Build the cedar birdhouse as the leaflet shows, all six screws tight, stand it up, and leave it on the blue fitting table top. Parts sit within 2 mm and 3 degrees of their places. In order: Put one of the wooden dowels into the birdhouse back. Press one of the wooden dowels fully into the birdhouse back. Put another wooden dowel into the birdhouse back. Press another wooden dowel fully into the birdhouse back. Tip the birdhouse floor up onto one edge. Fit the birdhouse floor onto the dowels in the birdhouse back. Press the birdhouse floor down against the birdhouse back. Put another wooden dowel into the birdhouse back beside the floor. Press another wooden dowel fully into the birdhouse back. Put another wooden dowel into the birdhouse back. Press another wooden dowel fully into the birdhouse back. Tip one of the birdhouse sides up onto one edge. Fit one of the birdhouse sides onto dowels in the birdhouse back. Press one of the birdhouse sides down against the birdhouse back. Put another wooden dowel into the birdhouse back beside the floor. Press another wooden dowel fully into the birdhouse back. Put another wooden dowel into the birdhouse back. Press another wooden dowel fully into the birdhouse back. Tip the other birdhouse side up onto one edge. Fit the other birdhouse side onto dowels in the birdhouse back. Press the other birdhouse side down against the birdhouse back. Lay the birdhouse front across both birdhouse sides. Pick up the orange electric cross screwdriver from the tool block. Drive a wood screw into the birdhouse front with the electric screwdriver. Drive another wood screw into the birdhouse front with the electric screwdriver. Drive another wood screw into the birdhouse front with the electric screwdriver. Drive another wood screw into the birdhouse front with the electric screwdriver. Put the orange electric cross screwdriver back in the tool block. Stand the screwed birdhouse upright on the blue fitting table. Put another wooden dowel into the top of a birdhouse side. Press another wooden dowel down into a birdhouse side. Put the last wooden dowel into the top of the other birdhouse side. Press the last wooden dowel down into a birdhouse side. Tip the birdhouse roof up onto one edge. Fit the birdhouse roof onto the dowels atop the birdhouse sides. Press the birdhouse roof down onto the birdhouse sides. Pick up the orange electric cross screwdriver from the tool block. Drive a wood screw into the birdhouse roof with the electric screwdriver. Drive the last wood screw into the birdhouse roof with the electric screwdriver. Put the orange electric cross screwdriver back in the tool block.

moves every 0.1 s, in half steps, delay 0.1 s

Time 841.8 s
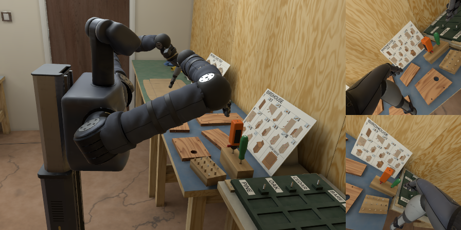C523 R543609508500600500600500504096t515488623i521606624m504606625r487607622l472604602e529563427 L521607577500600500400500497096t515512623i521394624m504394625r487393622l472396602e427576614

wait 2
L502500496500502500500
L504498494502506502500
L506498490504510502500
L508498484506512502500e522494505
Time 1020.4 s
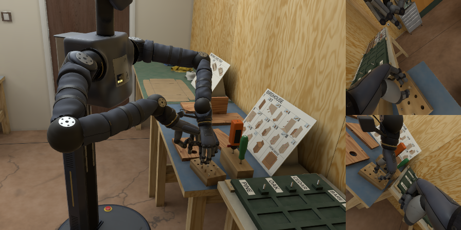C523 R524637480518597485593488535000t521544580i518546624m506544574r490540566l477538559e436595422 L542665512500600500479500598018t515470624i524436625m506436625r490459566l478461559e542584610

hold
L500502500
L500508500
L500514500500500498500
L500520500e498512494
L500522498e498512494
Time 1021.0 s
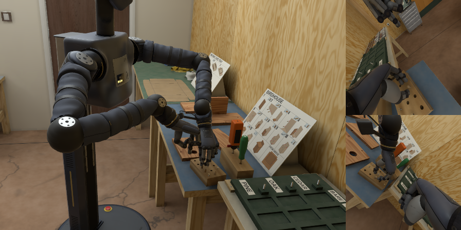C523 R524637480518597485593488535000t521544580i518546624m506544574r490540566l477538559e436595422 L542667512500600500479500598018t515470624i524436625m506436625r490459566l478461559e542585609

L500522498e498512496
L500518500e498512498
L500510500e500504500
hold
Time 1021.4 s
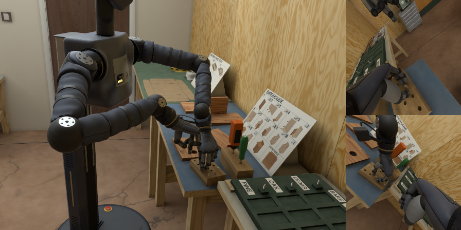C523 R524637480518597485593488535000t521544580i518546624m506544574r490540566l477538559e436595422 L542671512500600500479500598018t515470624i524436625m506436625r490459566l478461559e542588608

hold
L498500500500500500500t500496500i500504500m500504500
Lt500495500m500505500
Lt500495500i500505500
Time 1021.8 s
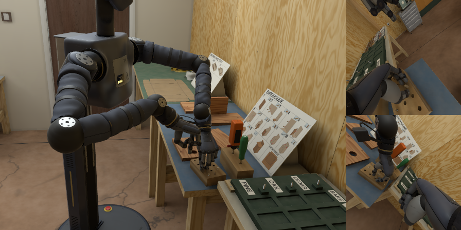C523 R524637480519597485593488535000t521544580i518546624m506544574r490540566l477538559e436595421 L542671512501600500479500598015t515468624i524438625m506438625r490459566l478461559e542588608

Lt500495500i500505500m500505500
Lt500496500i500505500m501505500
Lt500496500i500505500m501505500
L500500500t500495500i500505500m500505500
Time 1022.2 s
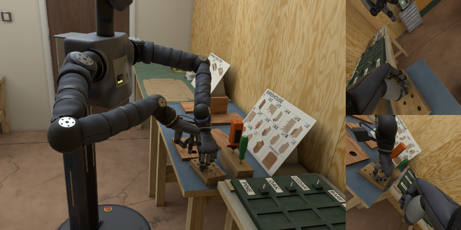C523 R524637480519597485593488535000t521544580i518546624m506544574r490540566l477538559e436595421 L542671512501600500479500598003t515462624i524444625m506445625r490459566l478461559e542588608

Lt500498500m500502500
Lt501497499i499501499r500500499l501500499
L502494500m500500499r500500498l501500498
L502486500
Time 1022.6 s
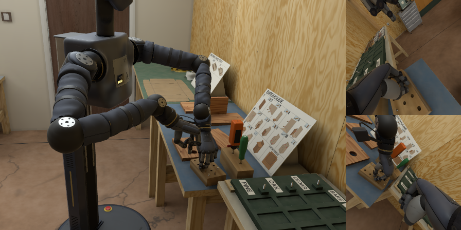C523 R524637480519597485593488535000t521544580i518546624m506544574r490540566l477538559e436595421 L542671512501600500479500598000t515461625i524446626m507447626r490459565l479461559e542588608

L500476500t500498499r500500498
L500470504
L504468514500496500500
L511472528500490500500
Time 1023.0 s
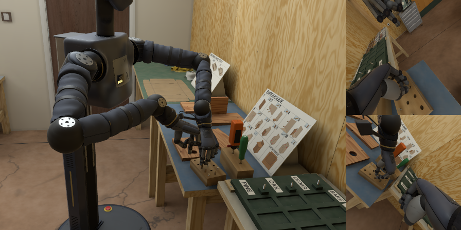C523 R524637480518597485593488535000t521544580i518546624m506544574r490540566l477538559e436595421 L542666513501600500479500598000t515461624i524445625m506446625r490459563l479461557e542585609

L519484550500482500500
L526494571500476500500
L530502581500474502500e486504576
L532504585500472500500e482502576
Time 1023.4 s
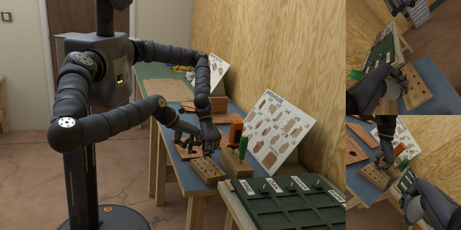C523 R524637480519597485593488535000t521544580i518546624m506544574r490540566l477538559e436595421 L546663524501600500465501594000t515461624i524445625m506446625r490459563l479461557e541584620

L532506585500472500500e478504576
L530506585500472500500e474506575
L532504585500472500500e472502569
L532504585500470500500e470500565
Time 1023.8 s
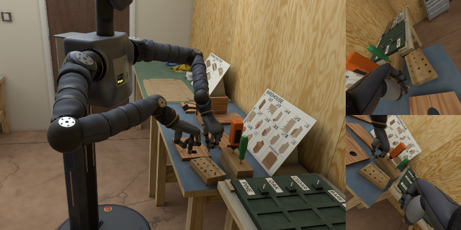C523 R524637480518597485593488535000t521544580i518546624m506544574r490540566l477538559e436595422 L553664542500600499447501585000t515461624i524445625m506446625r490459563l479461557e537585636

L532504585500470500500
L532504585502472500500
L532504585502472500500
L532504585500472500500
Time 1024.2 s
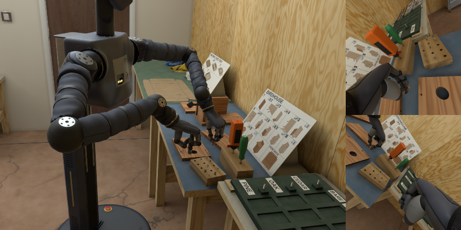C523 R524637480519597485593488535000t521544580i518546624m506544574r490540566l477538559e436595422 L560665561500600500430501571000t515461624i524445625m506446625r490459563l479461557e530585650

L532504585500472500500
L532504585500472500500e465490545
L532504585500470500500e467490539
L532504585500470500500e467488537
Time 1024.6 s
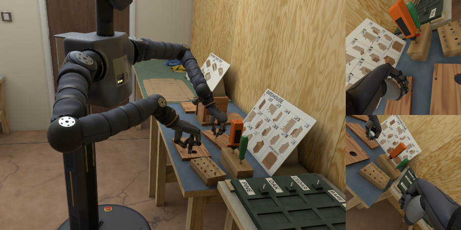C523 R524637480519597485593488535000t521544580i518546624m506544574r490540566l477538559e436595422 L566666579500600499416501555000t515461624i524445625m506446625r490459563l479461557e522584661

L532504585502472500500
L532504585502472500500
L532504585500472500500
L532504585500472500500
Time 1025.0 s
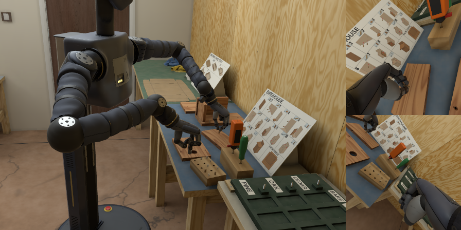C523 R524637480518597485593488535000t521544580i518546624m506544574r490540566l477538559e436595422 L573666597500600500407500536000t515461624i524445625m506446625r490459563l479461557e515582668

L532504585500470500500
L532504585500470500500
L532504585500472500500
L530504585502472500500
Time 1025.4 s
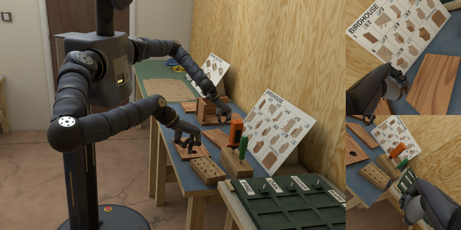C523 R524637480518597485593488535000t521544580i518546624m506544574r490540566l477538559e436595422 L580667615500600499401500515000t515461624i524445625m506446625r490459563l479461557e509581673

L532504585502472500500
L532504585500472498500
L530504583500472498500e494490506
L530504579500472500500
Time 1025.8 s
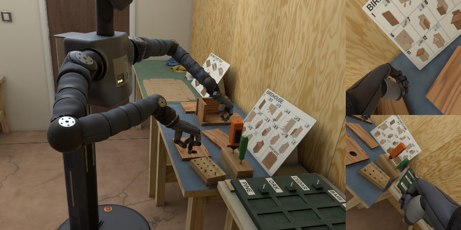C523 R524637480519597485593488535000t521544580i518546624m506544574r490540566l477538559e436595422 L587668633501600500400501495000t515461624i524445625m506446625r490459563l479461557e506581675

L526500567500476500500
L517502550500484500500
L509500526502492500500
L504500508502496500500
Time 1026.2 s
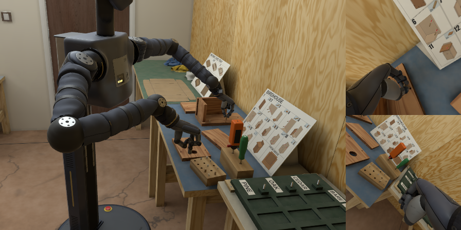C523 R524637480519597485593488535000t521544580i518546624m506544574r490540566l477538559e436595422 L591669646500600499402500480000t515461624i524445625m506446625r490459563l479461557e506580675

hold
hold
hold
hold
hold
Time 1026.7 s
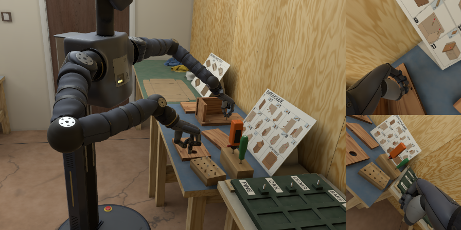C523 R524637480518597485593488535000t521544580i518546624m506544574r490540566l477538559e436595422 L592669646500600500402500479000t515461624i524445625m506446625r490459563l479461557e506580675

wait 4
L498506498
L498510498
L500512500
L500512500
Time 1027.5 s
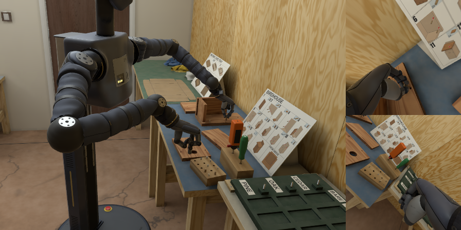C523 R524637480519597485593488535000t521544580i518546624m506544574r490540566l477538559e436595422 L592670646500600500402500479000t515461624i524445625m506446625r490459563l479461557e506581675

L500512500
L500510500
L500508500
L500506500
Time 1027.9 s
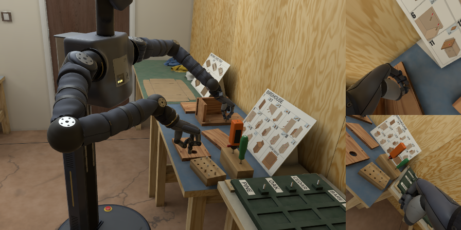C523 R524637480518597485593488535000t521544580i518546624m506544574r490540566l477538559e436595422 L592673646500600500402500479000t515461624i524445625m506446625r490459563l479461557e507581674

L500504500
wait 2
Lt500499500
Lt501500500i500501500
Lt500502500i500498500m500498500
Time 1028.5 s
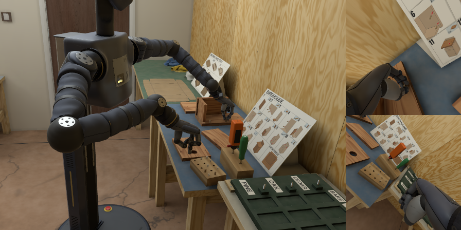C523 R524637480519597485593488535000t521544580i518546624m506544574r490540566l477538559e436595422 L592673646500600500402500479000t515461624i523446625m506447625r490459563l479461557e508582674

Lt500503500i500497500m500497500
Lt500504500i500495500m500495500
Lt500506500i500494500m500492500r500500501l500500501
Li500495500r500500502
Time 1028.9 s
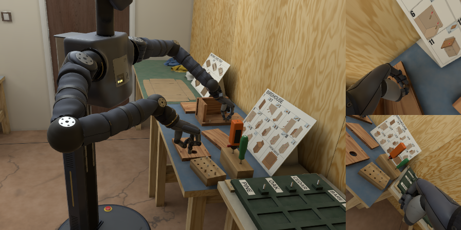C523 R524637480518597485593488535000t521544580i518546624m506544574r490540566l477538559e436595422 L592673646500600500402500479006t515464624i523443625m506444625r490459563l479461557e508582674

Lm500496501l500500502
Lr500500502
Li500499500
L500488500
L498470500
